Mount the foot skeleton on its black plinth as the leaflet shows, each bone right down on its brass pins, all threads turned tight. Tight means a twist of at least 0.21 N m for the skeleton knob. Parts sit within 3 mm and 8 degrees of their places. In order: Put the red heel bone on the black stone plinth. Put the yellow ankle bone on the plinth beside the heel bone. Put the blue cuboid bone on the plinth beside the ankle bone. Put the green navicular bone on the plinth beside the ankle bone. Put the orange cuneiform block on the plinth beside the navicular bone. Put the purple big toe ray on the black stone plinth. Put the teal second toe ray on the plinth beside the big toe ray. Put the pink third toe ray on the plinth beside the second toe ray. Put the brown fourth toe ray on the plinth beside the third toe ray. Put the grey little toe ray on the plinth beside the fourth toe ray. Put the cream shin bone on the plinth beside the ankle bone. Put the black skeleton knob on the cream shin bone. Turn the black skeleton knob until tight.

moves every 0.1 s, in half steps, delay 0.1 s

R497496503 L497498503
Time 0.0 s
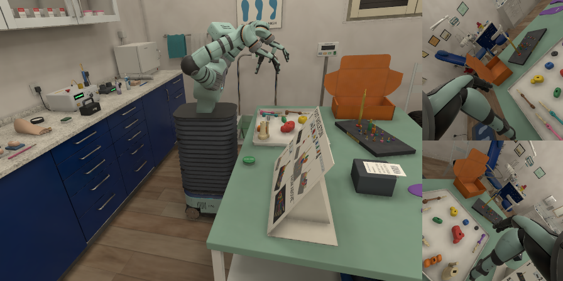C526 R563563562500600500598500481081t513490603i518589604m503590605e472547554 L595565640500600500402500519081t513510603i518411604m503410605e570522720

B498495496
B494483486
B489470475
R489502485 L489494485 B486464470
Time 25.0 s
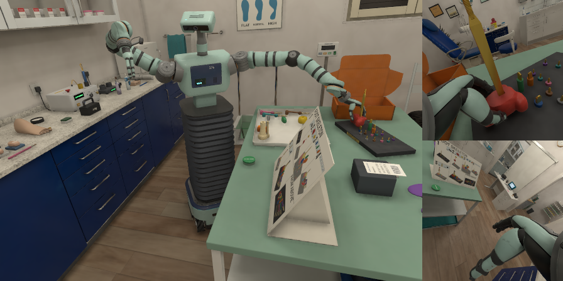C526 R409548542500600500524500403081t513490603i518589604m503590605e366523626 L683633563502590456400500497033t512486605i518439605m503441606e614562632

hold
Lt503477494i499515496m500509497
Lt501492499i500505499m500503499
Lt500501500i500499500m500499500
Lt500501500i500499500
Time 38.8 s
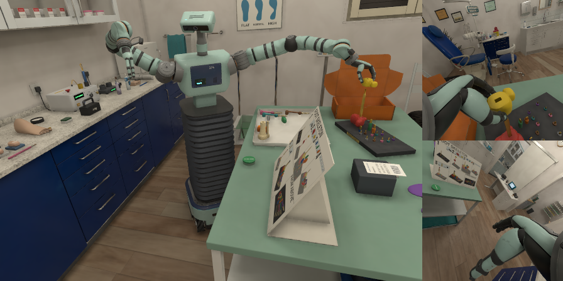C526 R409548542500600500524500403081t513490603i518589604m503590605e366523626 L684584561501585448400499496035t512486604i517439605m503439606e614542641

L494506499
L494504499498500502500
L496506501
L498506502
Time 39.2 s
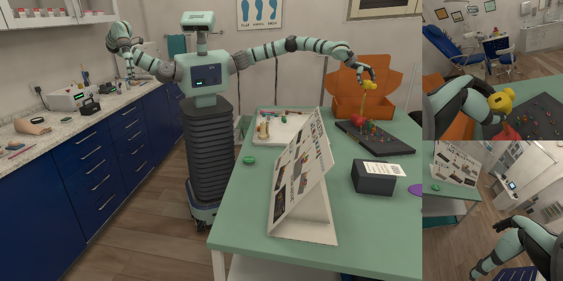C526 R409548541500600500524500403081t513490603i518589604m503590605e366523626 L683585560501585447400499496035t512486604i517439605m503439606e614543642

L498506502
L498506502
L497508503
L497508503
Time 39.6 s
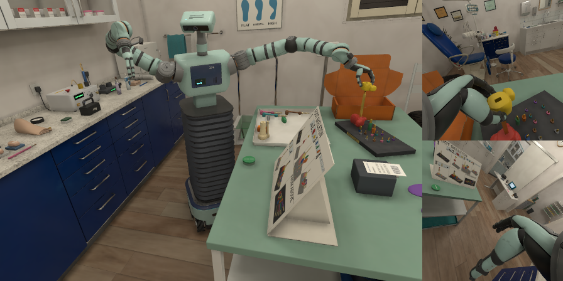C526 R409548541500600500524500403081t513490603i518589604m503590605e366523626 L683588560501585447400498496035t512486604i517439605m503439606e614543641

hold
L498498502
hold
hold
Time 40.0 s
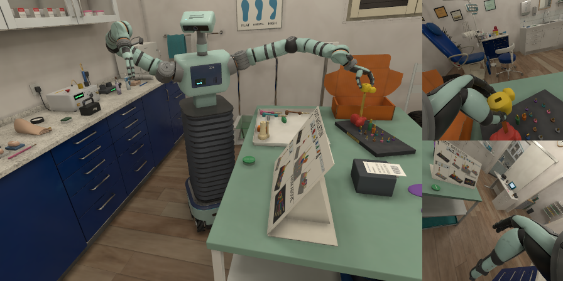C526 R409548542500600500524500403081t513490603i518589604m503590605e366523626 L683590560501585447400498496035t512486604i518439605m503439606e614544642

L498498502
L498506502500500498500
L500518502
L500530502
L500542502
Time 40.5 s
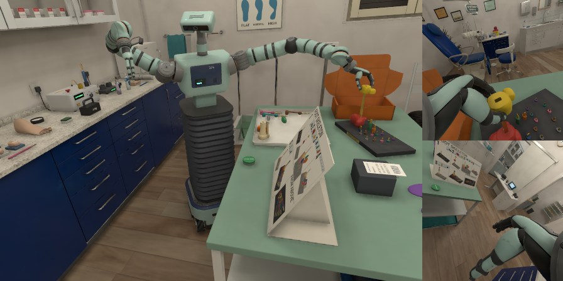C526 R409548542500600500524500403081t513490603i518589604m503590605e366523626 L684592560501585447400499496035t512486604i518439605m503439606e614545641

L498554502
L498562502
L500564502t504470491
L500564502
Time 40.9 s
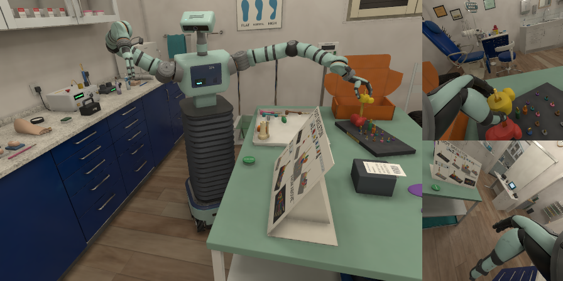C526 R409548542500600500524500403081t513490603i518589604m503590605e366523626 L684605560501585447400499496035t512486604i518439605m503439606e615549639

L498558502
L498548502
L498536502
L498526502
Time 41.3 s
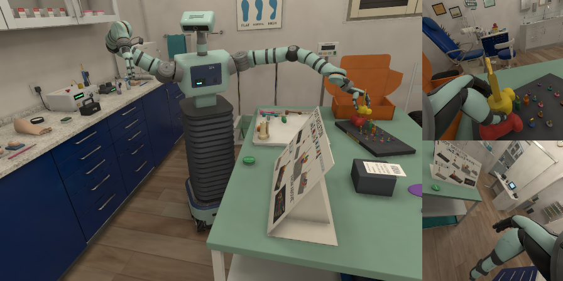C526 R409548542500600500524500403081t513490603i518589604m503590605e366523626 L684618560501585447400499496035t513486605i517439605m503439606e615556636

L498514502
L500506502
hold
hold
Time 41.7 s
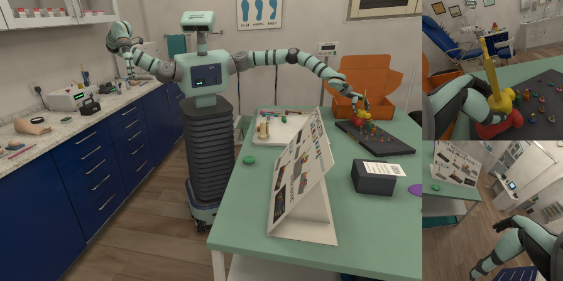C526 R409548542500600500524500403081t513490603i518589604m503590605e366523626 L684623560501585447400499496035t513486605i518439605m503439606e615559635

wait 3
Lt502484497i500510498m500506499
Lt499500500i500501500m500501500
Lt500501500i500499500m500499500
Lt500501500i500498500m500498500
Lt500501500i500498500m500497500
Lt500502500i500497500m500497500
Lt500505500i500493500m500493500
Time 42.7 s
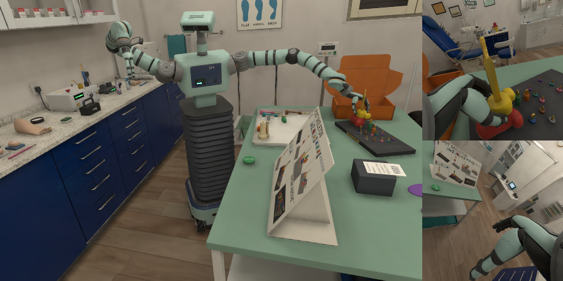C526 R409549541500600500524500403081t513490603i518589604m503590605e366523626 L684623560501585447400499496041t512490605i518436605m503436606e615559635

Lt500503500i500495500
Lt500501500m500496499
Lt500499500i500499500
L497492505
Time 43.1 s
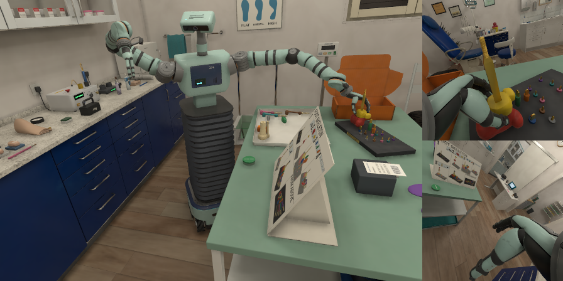C526 R409548541500600500524500403081t513490603i518589604m503590605e366523626 L684623560501585447400499496049t512493605i518431605m503430605e615559635

L497482512t500499500
L498470518e501472515
L497462524e503468523
L485456527502504498500
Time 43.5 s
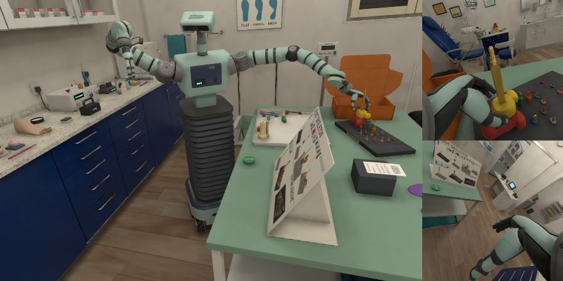C526 R409549541500600500524500403081t513490603i518589604m503590605e366523626 L684619562502585447400499496049t512492605i518431605m503430605e615555637

L465454529508508500500
L440462527516514500500
L418480518521518499500
L404494509523520499500
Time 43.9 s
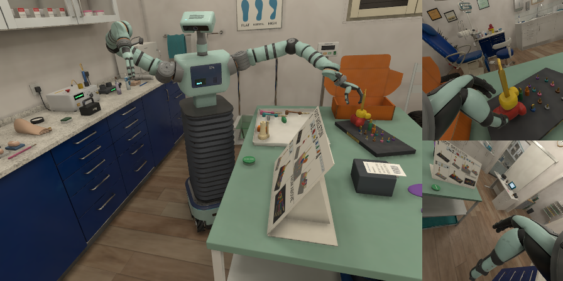C526 R409548542500600500524500403081t513490603i518589604m503590605e366523626 L674611568499589454400501503049t512492605i518430605m503430605e616546648

L399502503525522500500
L399508501525522498500
L399512501525520498500
L399514501523520497500
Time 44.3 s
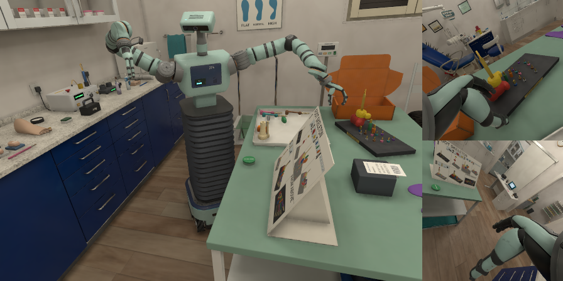C526 R409549541500600500524500403081t513490603i518589604m503590605e366523626 L653613569496596471402501519049t512492605i518430605m503430605e616543654

L400518499524520495500e495488478
L406522499524520495500e493486468
L414524499522518495500
L427526498518516494500
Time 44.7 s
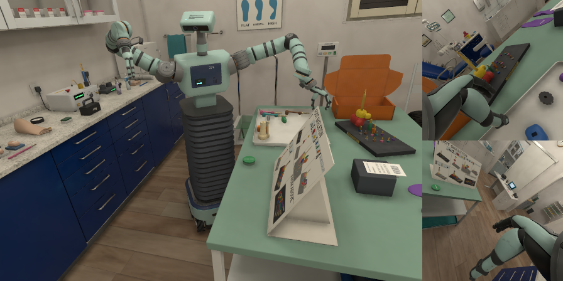C526 R408549542500600500524500403081t513490603i518589604m503590605e366523626 L630618570498600490406501534049t512492605i518430605m503430605e614540648

L443528499513514495500
L463526502511510498500
L479520501507506497500
L491512502504504499500
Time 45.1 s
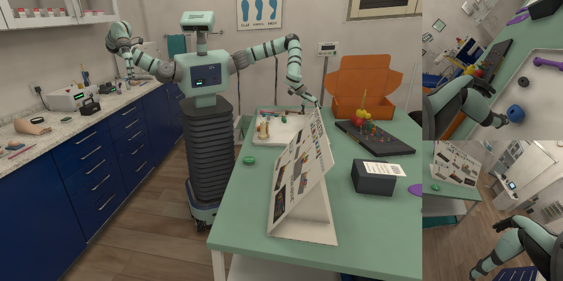C526 R408549541500600500524500403081t513490603i518589604m503590605e366523626 L621624569500600498409501541049t512492605i518430605m503430605e613540643

L496504501
hold
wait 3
L502496502
L503496503
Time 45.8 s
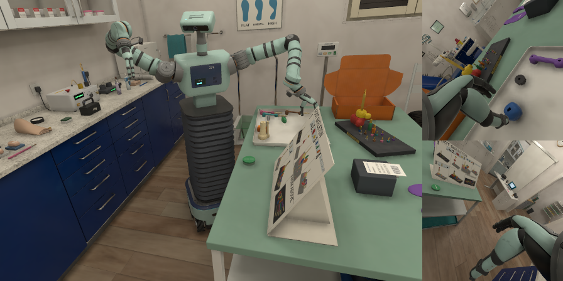C526 R408549541500600500524500403081t513490603i518589604m503590605e366523626 L620625569500600500410500543049t512492605i518430605m503430605e613541641

hold
hold
L500498502
hold
L500504502
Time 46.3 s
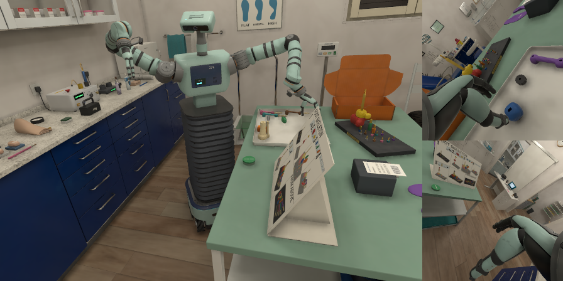C526 R408549541500600500524500403081t513490603i518589604m503590605e366523626 L621625569500600500410500543049t512492605i518430605m503430605e613541642

L500518502
L498530502
L498538502
L498538502
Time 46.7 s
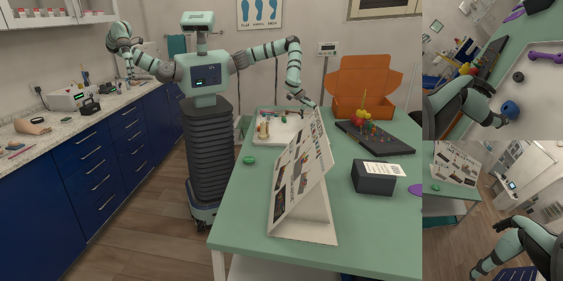C526 R408549542500600500524500403081t513490603i518589604m503590605e366523626 L621630569500600500410500543049t512492605i518430605m503430605e613542640

L500534502
L500528502
L500520502
L500514502
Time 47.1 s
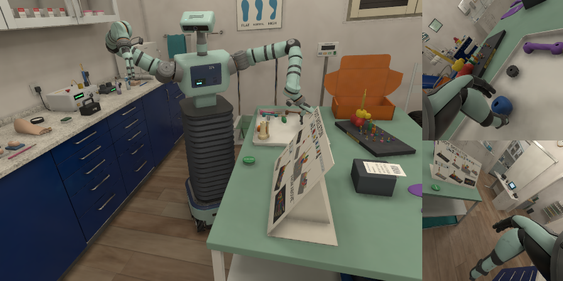C526 R408549541500600500524500403081t513490603i518589604m503590605e366523626 L621638569500600500409500542049t512492605i518430605m503430605e613546636

L500508502
L500502502
hold
L500498502
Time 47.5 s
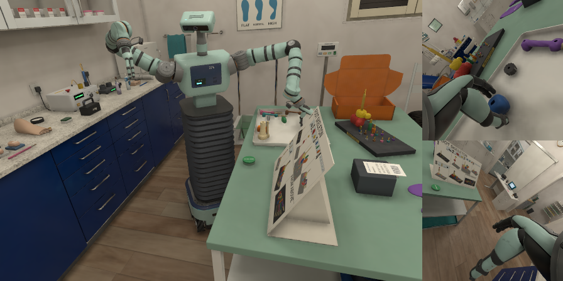C526 R408549541500600500524500403081t513490603i518589604m503590605e366523626 L620640569500600500410500543049t512492605i518430605m503430605e613548635

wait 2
Lt500495500i500505500m501505500
hold
Li500505500m500505500
Lt500496500i500505500m500505500
Lt500496500i500505500m500505500
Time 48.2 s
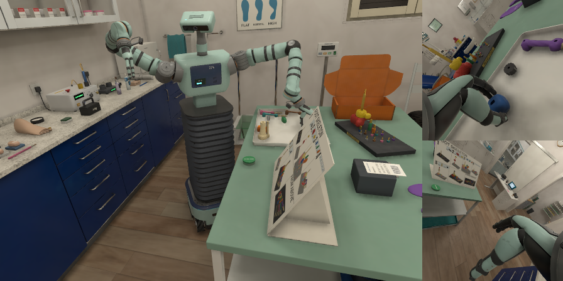C526 R408549541500600500524500403081t513490603i518589604m503590605e366523626 L620640569500600500410500543039t513487605i518436605m504435605e613548635

Lt500496500i500506500m500505500
Lt500496500i500506500m500505500
Lt500498500i500506500m500505500
Lt500497499i500502499m500501500
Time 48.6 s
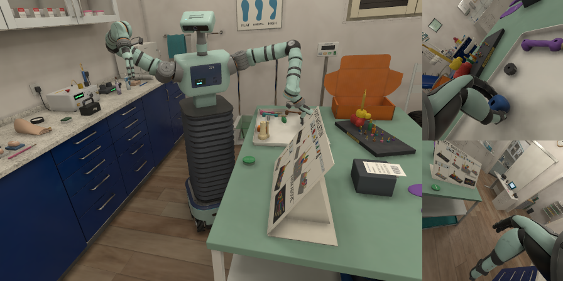C526 R408549541500600500524500403081t513490603i518589604m503590605e366523626 L620640569500600500410500543031t513484605i518441606m504440605e613548635

Lt501490498i500505498m500501499
Lt501483496i499508497m500503498
Lt501482496i499510497m500504498
L500492502i499511497m500505498
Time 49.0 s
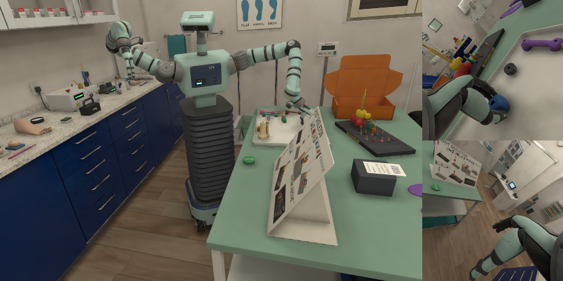C526 R408549541500600500524500403081t513490603i518589604m503590605e366523626 L620640569500600500410500543029t513483604i518442605m503441605e613548635

L500484502m500505499
L500474502
L500466502
L500456502
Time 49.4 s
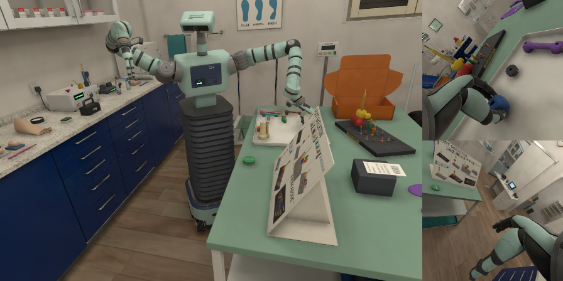C526 R408549541500600500524500403081t513490603i518589604m503590605e366523626 L621637569500600500409500543028t512482604i517442605m503441605e613545637

L500442502
L498440502
L500450502
L500464502e496482507
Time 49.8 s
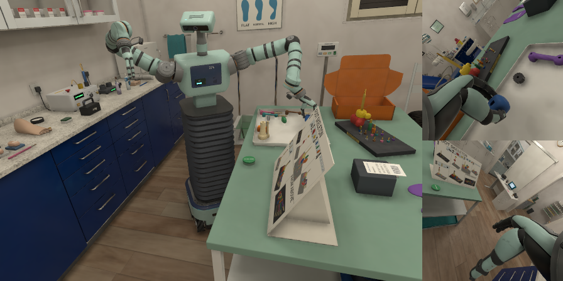C526 R408549541500600500524500403081t513490603i518589604m503590605e366523626 L620627569500600499410500543028t512482604i517442605m503441605e613542641

L500476502
L500486500
L500494502
hold
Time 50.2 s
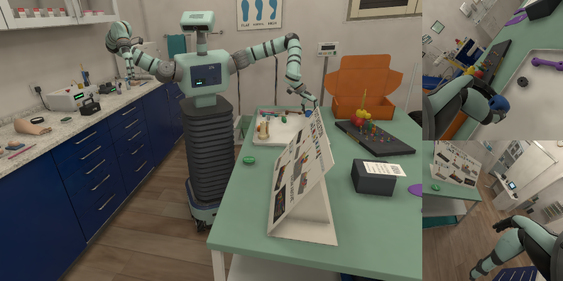C526 R408549541500600500524500403081t513490603i518589604m503590605e366523626 L621621569500600500410500543028t512482604i517442605m503441605e613539643

hold
B500500499
B499502492
B497507480
B495512466
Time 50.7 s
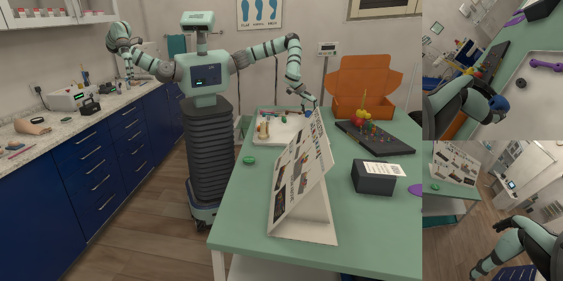C526 R407549543500600500523500403081t513490603i518589604m503590605e366523627 L619621567500600500410500544028t512482604i517442605m503441605e613539642

B493515453
B491518443
B490522435
B490523430
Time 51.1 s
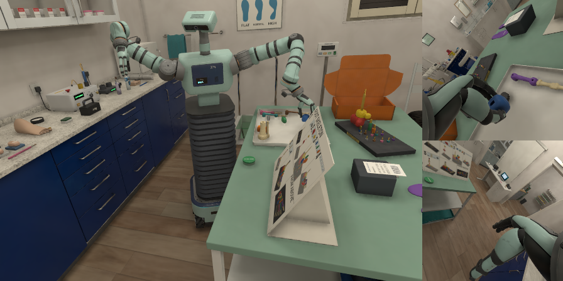C526 R396549561500600500507500400081t513490603i518589604m503590605e368523648 L610621552500600500418500557028t512482604i517442605m503441605e615539629

B490523428
B490523430
B490522435
B491519443
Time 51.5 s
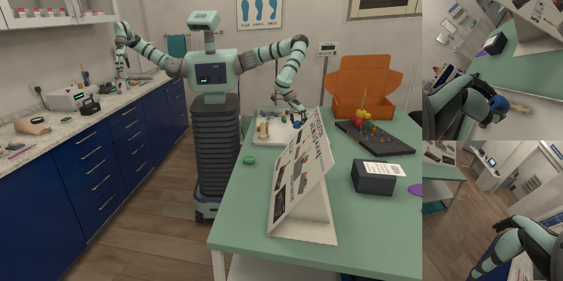C526 R385549591500600500483500401081t513490603i518589604m503590605e380523686 L591621532500600500434500575028t512482604i517442605m503441605e613539602

B493515453
B495511465
B497507479
hold
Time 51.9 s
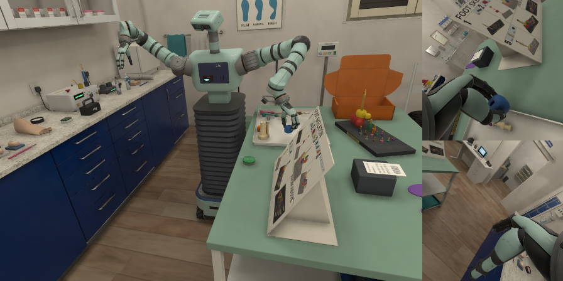C526 R383548606500600500473500404081t513490603i518589604m503590605e387523699 L581621525500600500443500582028t512482604i517442605m503441605e611539593

hold
hold
hold
hold
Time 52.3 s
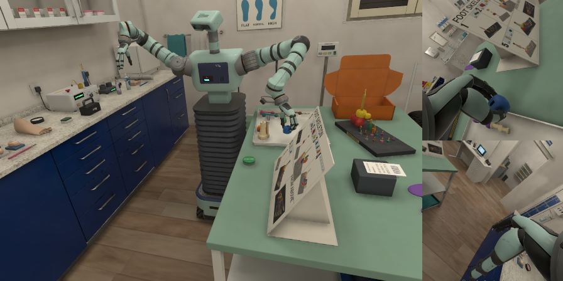C526 R382549606500600500472500404081t513490603i518589604m503590605e388523700 L580621524500600500443500582028t512482604i517442605m503441605e610539591

hold
hold
hold
hold
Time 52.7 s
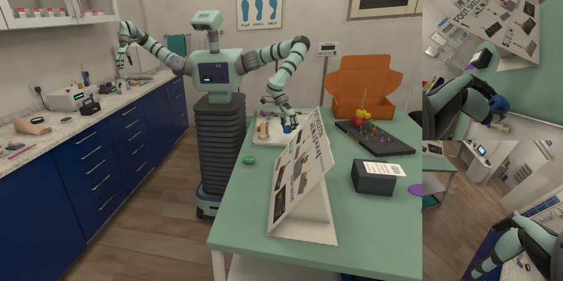C526 R383549606500600500472500404081t513490603i518589604m503590605e388523700 L580621524500600500443500582028t512482604i517442605m503441605e610539591

hold
L515484506500494500500m501506498
L535474510500488500500
L556476515500482500500
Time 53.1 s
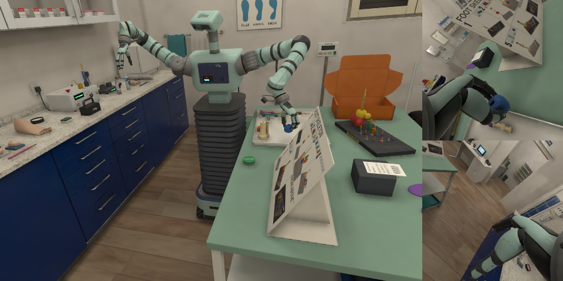C526 R382549606500600500472500404081t513490603i518589604m503590605e388523700 L582620525500600500440500580028t512482604i517442605m503441605e611539592

L576480517500478500500
L590484519500474500500
L600490521500470500500
L604492522500470500500
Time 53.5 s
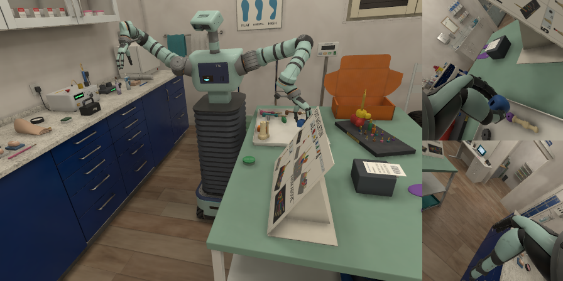C526 R383549606500600500472500404081t513490603i518589604m503590605e388523700 L603616529499600500425500566028t512482604i517442605m504441605e620540603

L603494524500470498500
L601498523500470498500
L601500523500470498500
L604500522500470498500
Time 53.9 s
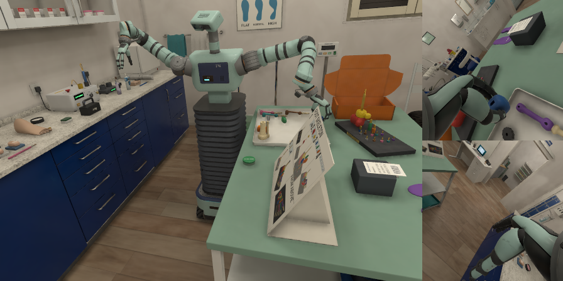C526 R383549606500600500472500404081t513490603i518589604m503590605e388523700 L623616533499600500413500550028t512482604i517442605m504441605e623542610

L604502522500470500500
L601504523500470500500
L601506523498470498500
L601508523498470498500
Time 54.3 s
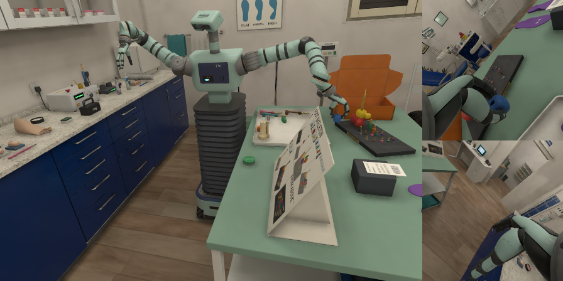C526 R383548606500600500472500404081t513490603i518589604m503590605e388523700 L646617538499600500404499529028t512482604i517442605m504441605e625543613

L599508523500472498500
L592510519500474498500
L582514517500476498500
L568516516498480498500
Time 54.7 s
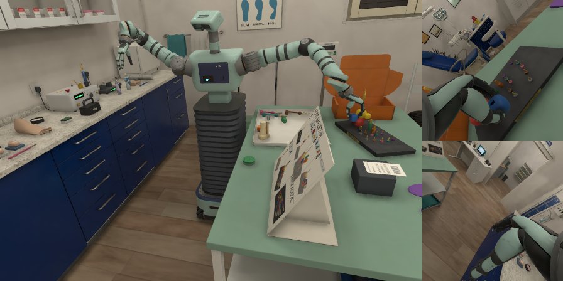C526 R383548606500600500472500404081t513490603i518589604m503590605e388523700 L667620542499600500400499508028t512482604i517442605m504441605e625544610

L551516512498484498500
L533516510500488498500
L517514506500492500500
L505506503
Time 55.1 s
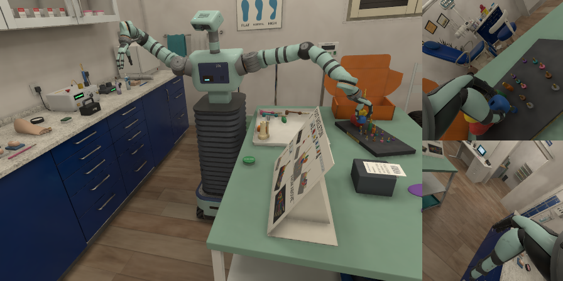C526 R383548606500600500472500404081t513490603i518589604m503590605e388523700 L677625544500600500400500496028t512482604i517442605m504441605e622548604

hold
hold
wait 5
L498498502
L496502499500502498500
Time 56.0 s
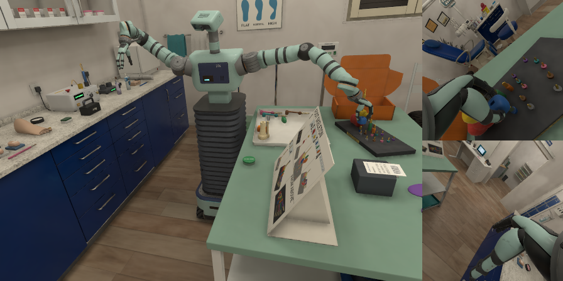C526 R383548606500600500472500404081t513490603i518589604m503590605e388523700 L678626544500600500400500495028t512482604i517442605m504441605e622549603

L495504497502504498500
L495504495502504498500
L497506495502504500500
L496506499
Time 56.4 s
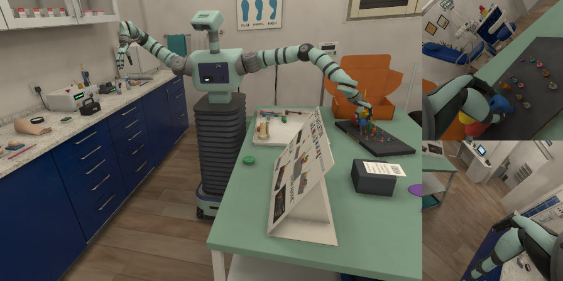C526 R383548606500600500472500404081t513490603i518589604m503590605e388523700 L677627543500600502400501498028t512482604i517442605m504441605e621550601

L498506502500502500500
L500506502
L500506502
L500508502
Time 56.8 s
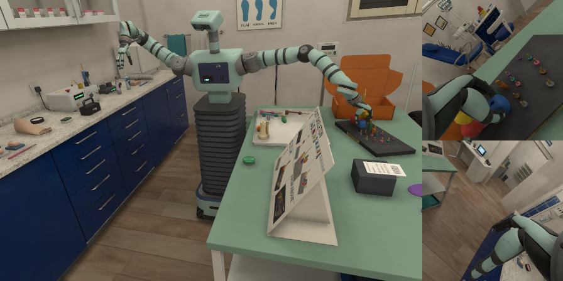C526 R383548606500600500472500404081t513490603i518589604m503590605e388523700 L677630543500600502400500499028t512482604i517442605m504441605e621552600

L500508502
L500506502
L500508502
L500512502
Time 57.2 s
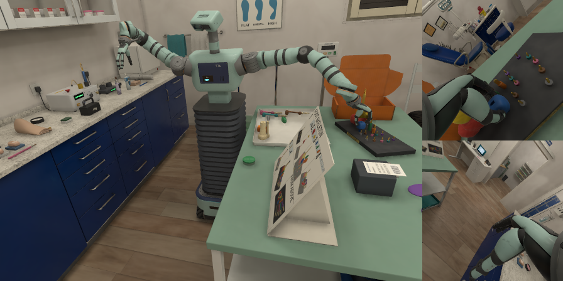C526 R382549606500600500472500404081t513490603i518589604m503590605e388523700 L677632542501600502400501499028t513482604i517442605m504442605e620552599

L502496502
hold
hold
hold
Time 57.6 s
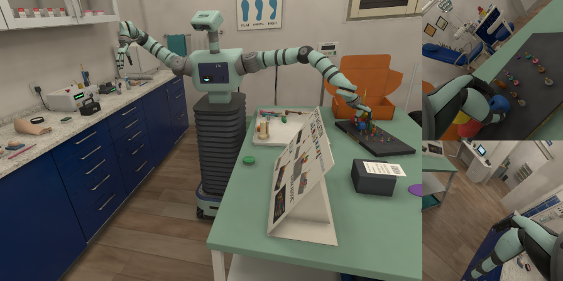C526 R383549606500600500472500404081t513490603i518589604m503590605e388523700 L677632542501600502400501499028t513482604i517442605m504442605e620552599

hold
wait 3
L501502504
L501506504500500502500
L502510502
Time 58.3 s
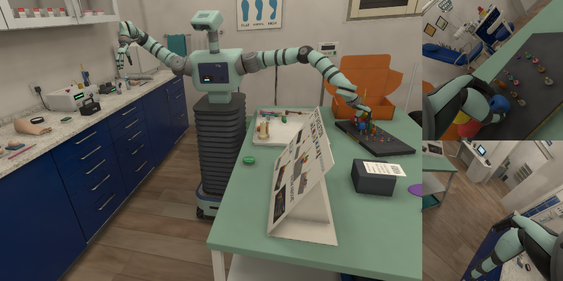C526 R382549606500600500472500404081t513490603i518589604m503590605e388523700 L677632543501600502400501499028t513482604i517442605m504442605e620553599

L502514502
L502500500500500500500
L504498501500500502500
Lt500484496i500510498m500506497
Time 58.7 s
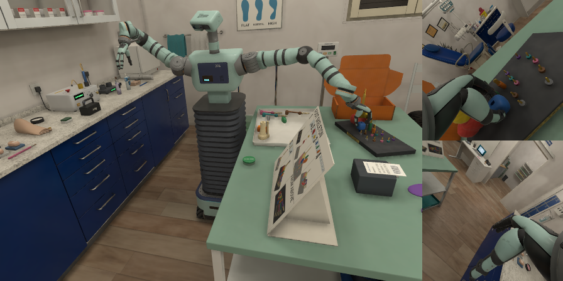C526 R382549606500600500472500404081t513490603i518589604m503590605e388523700 L677632542502600502400502499028t513482604i517442605m504442605e620553599

L501500504
hold
hold
L503486505501502504500
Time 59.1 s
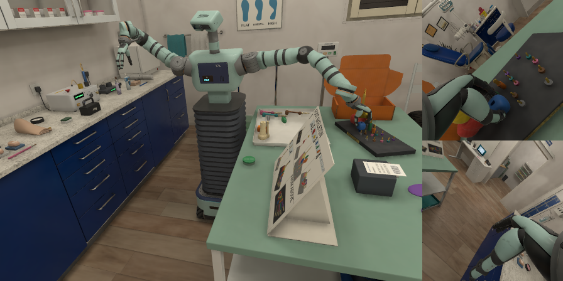C526 R382549606500600500472500404081t513490603i518589604m503590605e388523700 L677632542502600502400502499028t513483604i518442605m504442605e620553599

L503474505
L501470504499500504500
L499472504
L500480502
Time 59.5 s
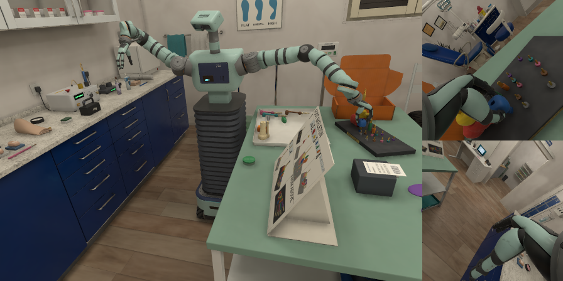C526 R383548606500600500472500404081t513490603i518589604m503590605e388523700 L677628543499600502400499500028t512483604i518442605m504442604e621551601

L498488502
L498492502
hold
hold
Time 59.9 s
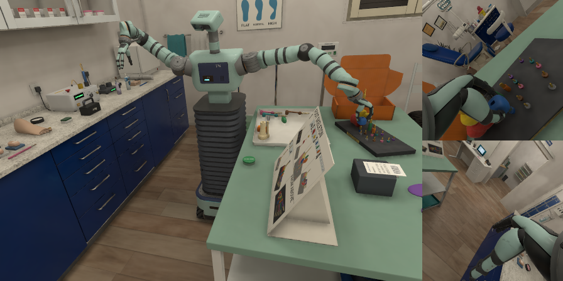C526 R383549606500600500472500404081t513490603i518589604m503590605e388523700 L677626543499600502400499500028t512483604i518442605m504442604e622550602

hold
L500500502498498500500
L500506502496496499500
L500508502496496499500
L500508502
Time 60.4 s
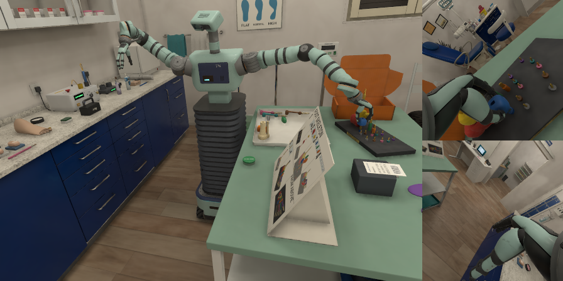C526 R383548606500600500472500404081t513490603i518589604m503590605e388523700 L677627543500600500400500497028t512483604i518442605m504442604e621550601

L498508502
L498506502
L499506504
L499506504
